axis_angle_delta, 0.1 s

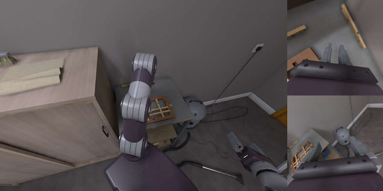R 422 -134 1016, 79 43 -45, 36 -90 -24, 94. L 376 532 876, -1 55 -84, 93 31 20, 25. Base. Head 47 49. Camera -6 58 1510, 44 48 -76, 73 -68 0

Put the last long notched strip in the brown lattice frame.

right position: 0.0 0.0 0.0; rotation: -0.65 0.65 -0.40 0.1
left position: 2.5 5.4 0.0; rotation: -0.10 -0.32 0.94 18.9
base: 0.0 0.0 0.0
